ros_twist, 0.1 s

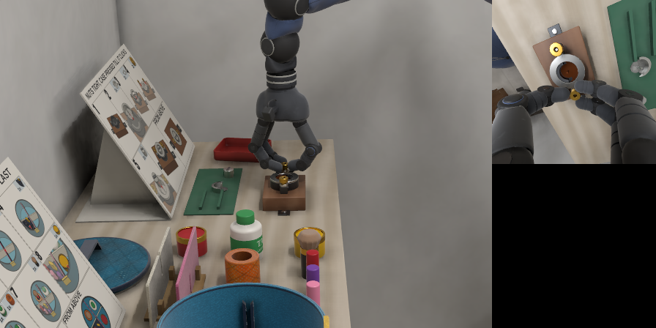R 725 -359 853, -1 0 -100, 95 -30 -1, 8, tips 0 -19 159, 15 10 160, -15 13 160. Base. Camera 496 1182 1459, 19 -92 -36, -98 -18 -5

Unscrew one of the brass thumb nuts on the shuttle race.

twist: {linear: {x: 0.000, y: 0.000, z: 0.000}, angular: {x: 0.00, y: 0.01, z: 0.20}}
gripper: {position: 0.000}
thumb: {thumb_x: 0.000, thumb_y: 0.010, thumb_z: -0.001}
index: {index_x: 0.000, index_y: 0.000, index_z: 0.000}
middle: {middle_x: 0.000, middle_y: 0.000, middle_z: 0.000}
cmd_vel: {linear: {x: 0.000, y: 0.000}, angular: {z: 0.00}}
